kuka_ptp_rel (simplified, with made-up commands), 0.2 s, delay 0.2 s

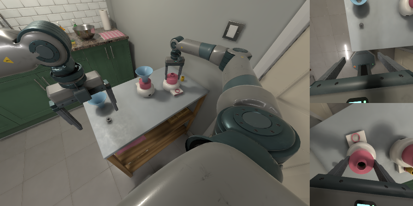R joints 76 68 -77 77 -95 88 45, 597 -607 94, 0 0 -100, 59 81 0, 90. L joints 101 14 -82 117 -76 94 -75, 434 -25 270, 0 0 -100, 0 -100 0, 128. Torso joints 714. Base. Camera 114 -49 616, 52 -41 -75, -62 -79 0

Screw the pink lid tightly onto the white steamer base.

R: PTP_REL {A1 0.92, A2 0.08, A3 -1.60, A4 0.01, A5 0.46, A6 -0.64, A7 24.12}
R: GRIP(81.5)
L: PTP_REL {A1 -0.08, A2 0.01, A3 -0.07, A4 0.04, A5 -0.10, A6 -0.05, A7 0.01}
SET_torso({t1 0.9})
